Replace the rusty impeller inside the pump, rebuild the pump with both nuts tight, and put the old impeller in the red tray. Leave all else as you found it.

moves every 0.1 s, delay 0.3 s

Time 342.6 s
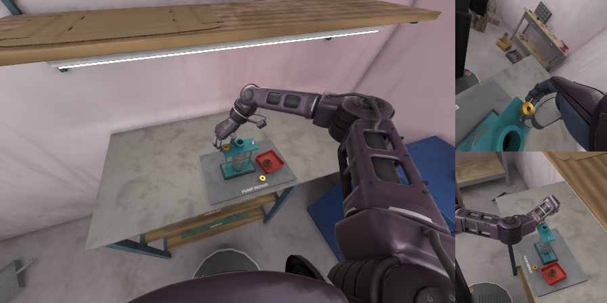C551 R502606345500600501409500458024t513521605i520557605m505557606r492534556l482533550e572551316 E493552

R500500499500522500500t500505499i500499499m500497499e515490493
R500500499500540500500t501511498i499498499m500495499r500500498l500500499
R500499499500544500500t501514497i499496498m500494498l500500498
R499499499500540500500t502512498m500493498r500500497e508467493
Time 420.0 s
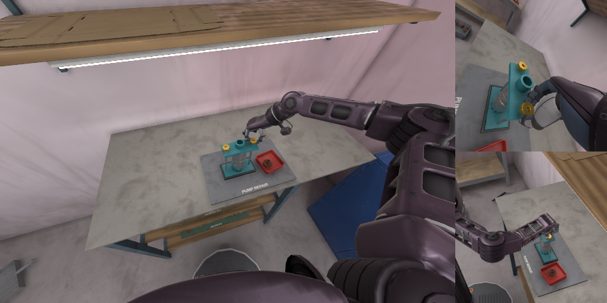C551 R528607354499600499404500529022t513520605i520553606m505555605r492534555l482533550e595548302 E493552

R498499499500535500500i497484494r500500498e503510498
R499499499501522501500r500500498l500500498
R499499499
R499499499500502500500t505525491i498487496m499487495r500500498l500500498
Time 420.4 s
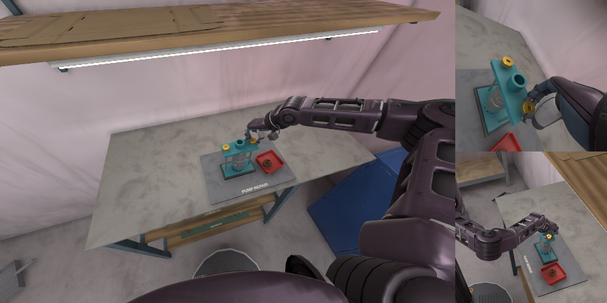C551 R529607354500600499428501569018t512523604i520554605m505555605r492534552l483533547e597544300 E493552

Rt504520494i498489497m499489496r500500498
Rt505521493r500500498l500501498
R499499499500505499500r499501498
R499500499500523499500i497488496
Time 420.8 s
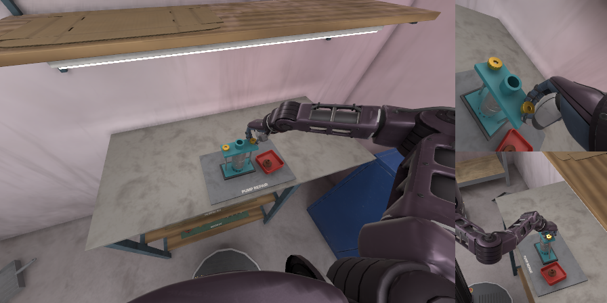C551 R528607354499600500443500582019t511523604i521553605m505555605r492534550l483533545e597547300 E493552

R499499499500537500500
R499499499501528500500t503522492i497487495r500501499l500501499
Rt503525491i498485495m500488495
R499499499500502500500i498486495r500501499
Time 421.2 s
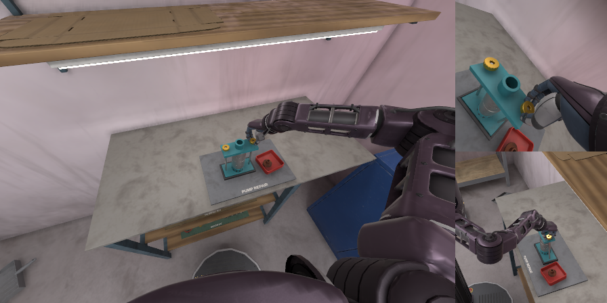C551 R528607354500600499455501589019t513523604i521554606m504555605r492534548l482534544e596547301 E493552

Rr500501500l500501500
R499499499500505500500
R499499499500523500500e488497510
R499499498500537500500e476490518
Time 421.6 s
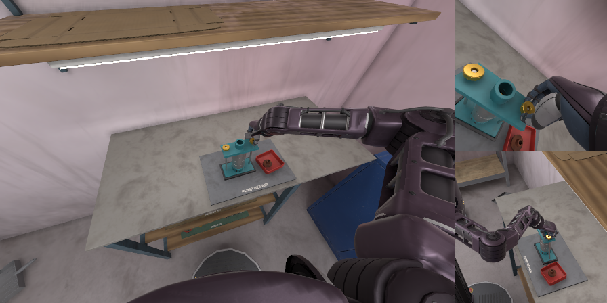C551 R528607354500600500478500598019t513523604i520553606m504555605r492535547l482535543e594549303 E493552

R499499499500528499500
R499499498500511499500t504526490i497485494m500487494
R500499498500502500500t506529488i497484494m500486494
hold
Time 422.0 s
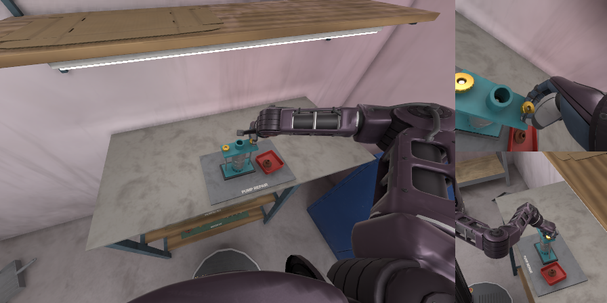C551 R528608354499600500506500600019t512523604i520554606m504555605r492536547l482535543e589547307 E493552

R499499498500505500500t505529488e495496503
R498500498499523500500t503529488e476479513
R498499498499537500500e458462519
R499499498500529499500e467468513
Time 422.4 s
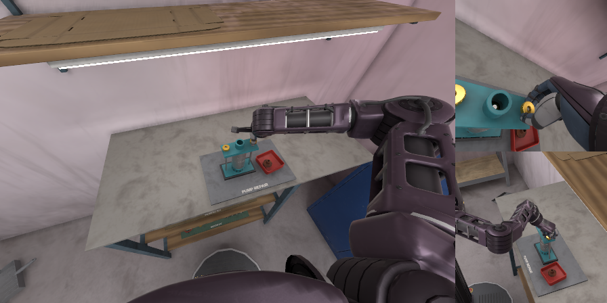C551 R529607354500600500516500599019t513523604i519554606m504554605r492536547l482535543e587546308 E493552

R499499498
hold
R500499498
R499499498500505500500e495494501
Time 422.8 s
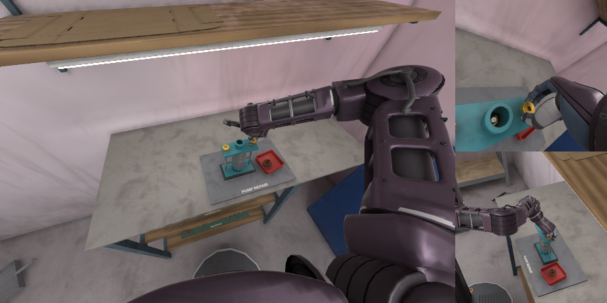C551 R529607354500600500550500586018t512523604i519554606m504555605r492536547l482535543e576535313 E493552

R499499498500523500500e470480507
R499499498500537500500e454472509
R498498498500529499500
R499498498
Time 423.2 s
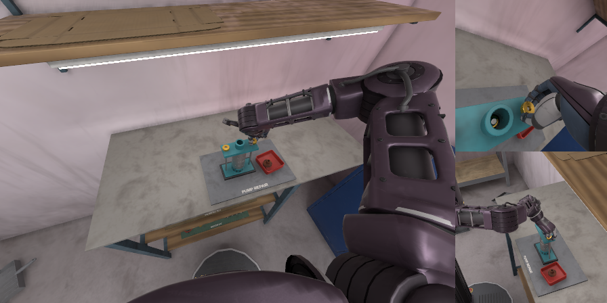C551 R528607354500600500554500584019t513523604i519554606m504554605r492536547l482535543e574534314 E493552

hold
hold
R499499498t502520493i499488496m500490495e497495499
Rt500506499i500496499m500497499e495493499
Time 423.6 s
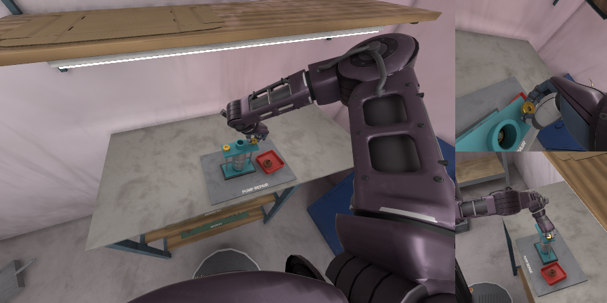C551 R529607354500600500580500560019t512523604i519554606m504555605r492536547l482535543e562527316 E493552

R499499498500499500500t500499500i500501500m500501500e496493499
R499499498500496500500t500497500i499503500m500503500e498493498
R499499498500479500500t500495500i499506500m500505500e511492494
R499499499500460500500t500495500i500507500m501506500r500498502l500500502
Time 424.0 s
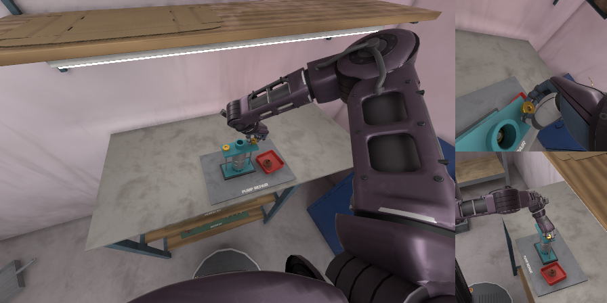C551 R529607354500600500580500560019t512523604i520554606m504555605r492536547l482535543e561526316 E493552

R499499498500450501500t500497500i500504499m501504500r500498505l500498504e547511487
R499500498500449501500m501501500l501498505e562529483
R500500499500449501500i501499500l500499503e561538479
R500500500500449500500t500501500r500500502l500500502e552534476
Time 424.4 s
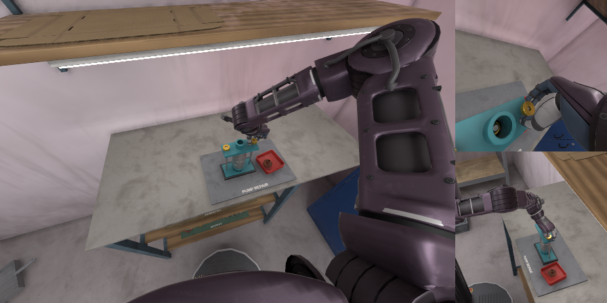C551 R529607354500600500559500580030t512518605i519560606m504560606r492535548l482535543e565523314 E493552

R499499500501448500500
R499499499501450501500r500500502l500500501
R499499499500456501500
R499499500500463501500r500500502l500500501e503494496
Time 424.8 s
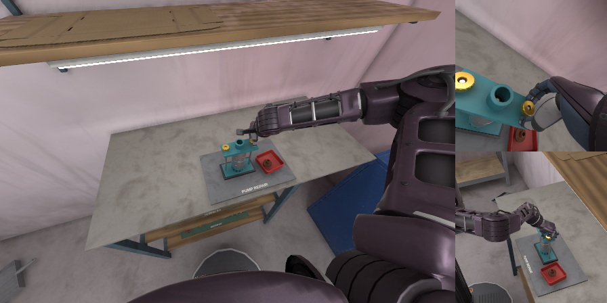C551 R528607354500600499490501599032t512517604i520561606m505561606r492534552l482534548e587535306 E493552

R499499501501468500500l501499501e505509498
R499499501501467500500e508525498
R500500500500465500500e506535500
R499499499500465501500e502536502
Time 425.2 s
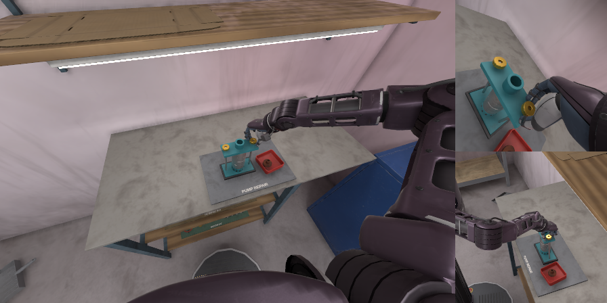C551 R528607354500600499432501574031t512518604i520561606m505561606r492534554l481534549e593534302 E493552

R498499498500477501500
R498499498500490501500
hold
hold
